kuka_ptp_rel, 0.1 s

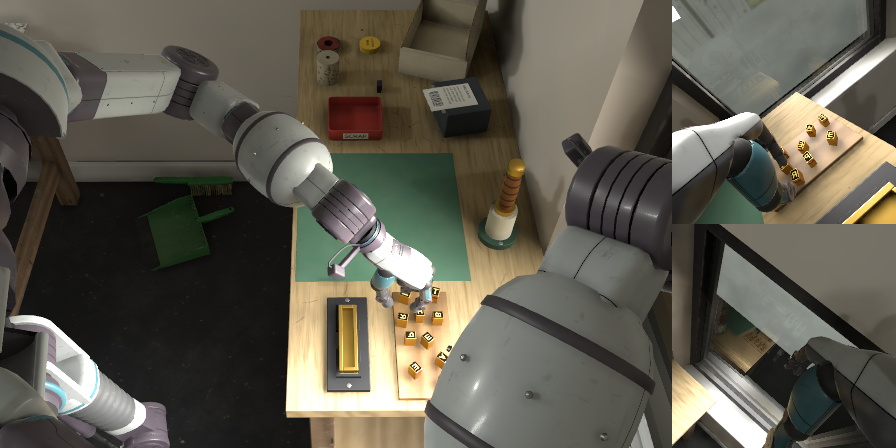R joints 97 48 -60 94 -114 92 -141, 756 -277 590, 0 0 -100, 100 0 0, 119, tips 21 -14 152, 30 130 154, 6 130 155. L joints 47 43 -64 112 28 -65 46, 604 90 77, 0 -1 -100, -95 32 0, 16, tips 21 -33 153, 23 -84 155, 8 -54 93. Torso joints 566. Base. Camera 344 -610 1244, 12 61 -78, 98 -18 1

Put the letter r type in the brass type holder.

L: PTP_REL {A1 -0.12, A2 -0.08, A3 -0.04, A4 -0.19, A5 -0.16, A6 0.16, A7 -0.01}
L: GRIP(15.7)
